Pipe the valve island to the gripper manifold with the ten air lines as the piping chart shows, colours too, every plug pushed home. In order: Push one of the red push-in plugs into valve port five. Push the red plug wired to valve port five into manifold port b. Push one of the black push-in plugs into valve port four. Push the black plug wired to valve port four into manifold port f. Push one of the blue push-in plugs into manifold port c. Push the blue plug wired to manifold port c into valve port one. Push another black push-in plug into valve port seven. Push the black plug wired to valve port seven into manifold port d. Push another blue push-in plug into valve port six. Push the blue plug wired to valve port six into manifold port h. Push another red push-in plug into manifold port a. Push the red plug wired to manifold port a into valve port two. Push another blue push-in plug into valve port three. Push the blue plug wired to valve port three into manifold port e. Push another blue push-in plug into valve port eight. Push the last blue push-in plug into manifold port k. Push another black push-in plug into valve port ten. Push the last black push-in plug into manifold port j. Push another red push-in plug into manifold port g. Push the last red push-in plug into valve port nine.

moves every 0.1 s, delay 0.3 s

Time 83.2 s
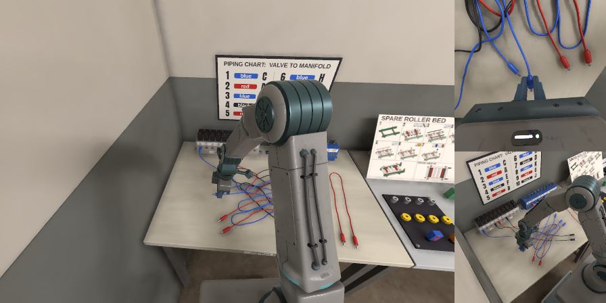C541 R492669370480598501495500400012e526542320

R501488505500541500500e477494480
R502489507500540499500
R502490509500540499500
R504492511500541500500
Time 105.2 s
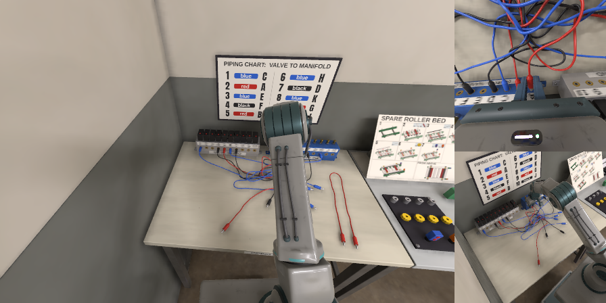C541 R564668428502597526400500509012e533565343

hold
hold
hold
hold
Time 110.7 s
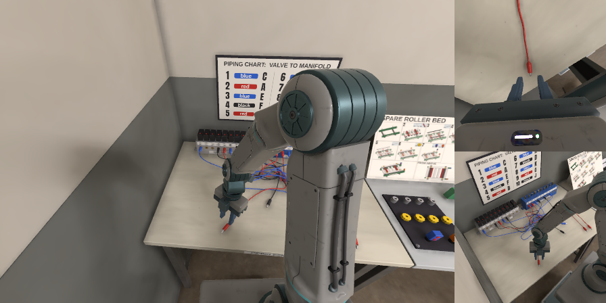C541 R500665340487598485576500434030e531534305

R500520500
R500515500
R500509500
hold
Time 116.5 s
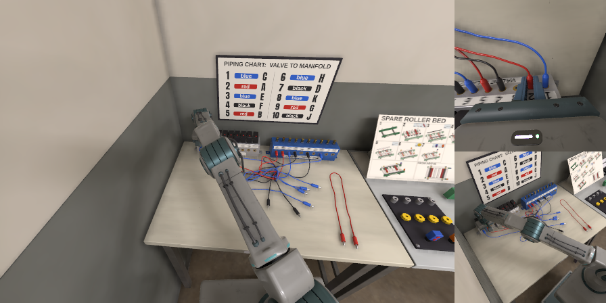C541 R473670441501598519400500508012e495594347

hold
R500500498500500499510
R500500498500500499509
R500500498499501500500
hold
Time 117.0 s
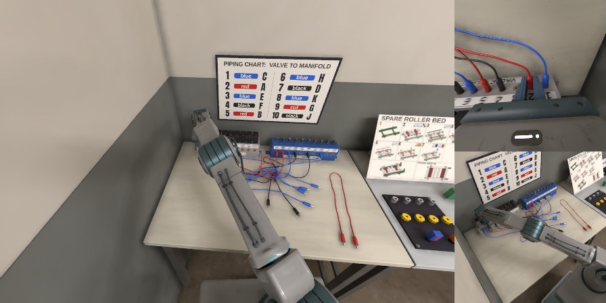C541 R473670441501598520400499508012e495592346

R502498499
R507487495e498485493
R515476489500502500509
R528474480500508500500
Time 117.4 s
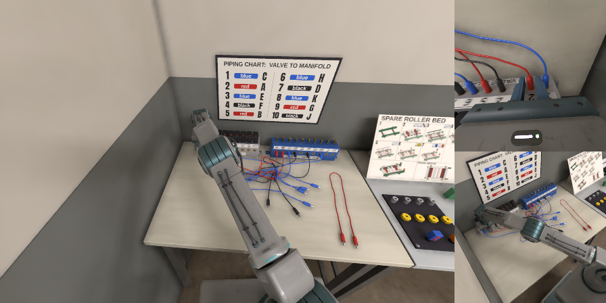C541 R473670440502598519400500508021e494592346

R540479472500515500500
R547486467500520500500
R550491466500523500500
R551494467499526500500
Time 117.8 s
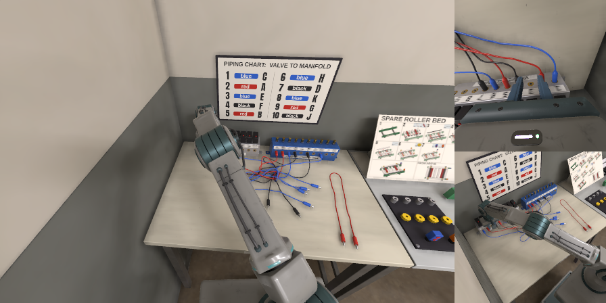C541 R482662434503598519401500517030e494580341

R552497467499528499500
R551499466499529499500
R551500466499530500500e500486486
R552501466500531500500e500489489
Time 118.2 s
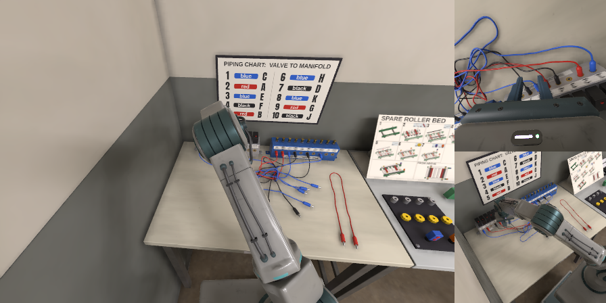C541 R504658420509598517414499551030e497563331

R551501466500531499500
R551502466499531499500
R550503466499531500500
R550504466499531500500
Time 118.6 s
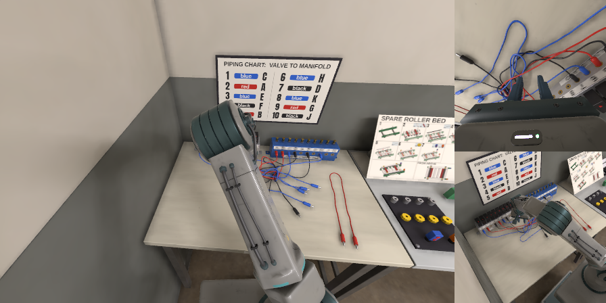C541 R526658405516598511445499584030e498556324

R550504466499530499500
R550505466499528499500
R549506467500527500500
R547506468500524500500
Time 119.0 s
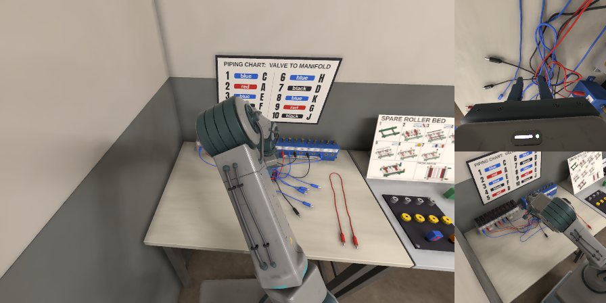C541 R548659390519598502489500599030e501553323

R544506470500521500500
R538507474500517500500
R533507477499513499500e512505510
R526506482499508499500e510505508
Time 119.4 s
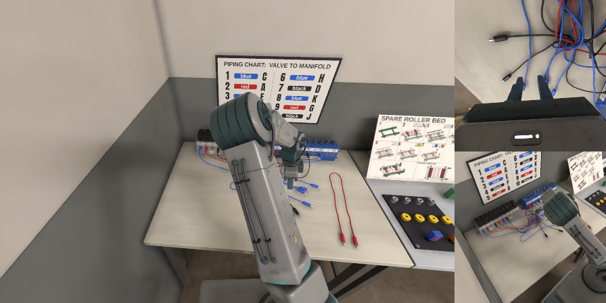C541 R569662375519598495528500596030e507553326

R519505486500505500500e510502506
R512502492
hold
hold
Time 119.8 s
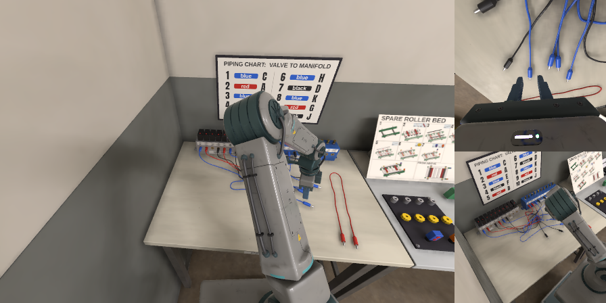C541 R582664366518598491544500590030e513554330

hold
hold
R501512500500501500500
R502524500500502500500
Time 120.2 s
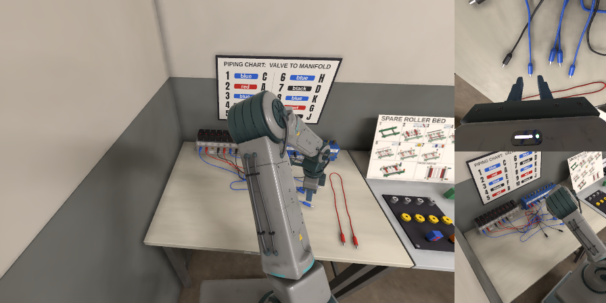C541 R584665365517598491545500589030e515554331

R502527500
R501524500500501500500
R500520499
R500515500
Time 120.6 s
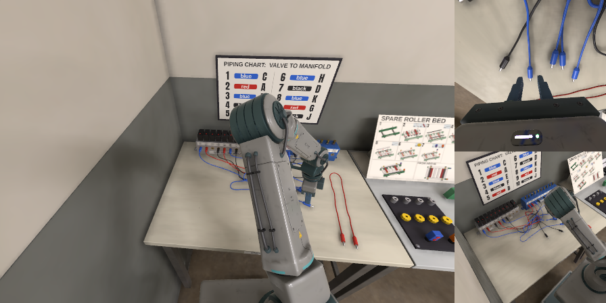C541 R585672364517598491547500588030e516557333

R500509500
R500504500
R500502500500500500470
hold
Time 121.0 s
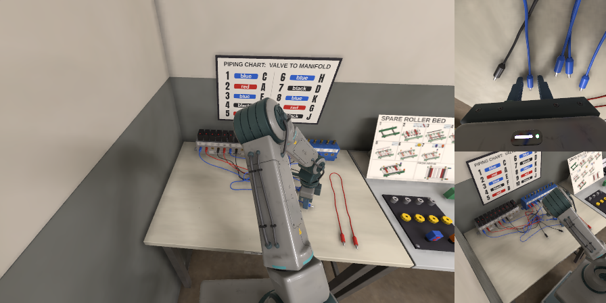C541 R585679364517598490547500588030e518561338

hold
hold
hold
hold
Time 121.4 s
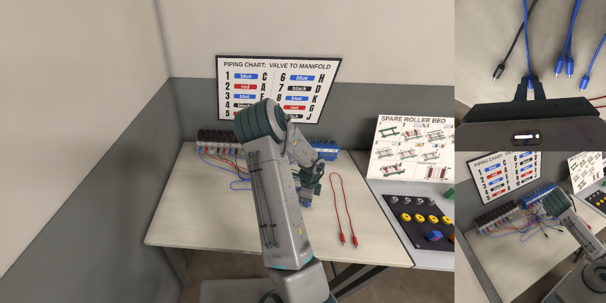C541 R585680365517598491547500588012e519562338

R496486502500497500500
R491469505500493500500
R482460511500480500500
R473462519500467500500
R467470523499460500500
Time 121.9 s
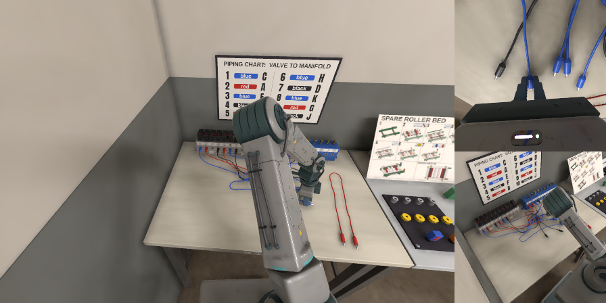C541 R584675365518598491544500590012e518560337

R465477523500459500500
R465483523500459500500
R465487523500459500500
R464489524500458500500
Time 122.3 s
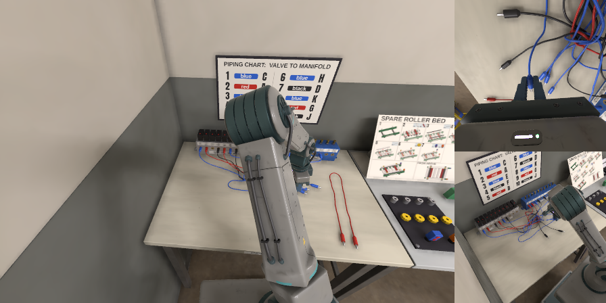C541 R571661374520598500496500600012e514549324

R463490524501458501500
R462491524500459501500
R461492525500459500500e506498498
R456492527500459500500e504501502
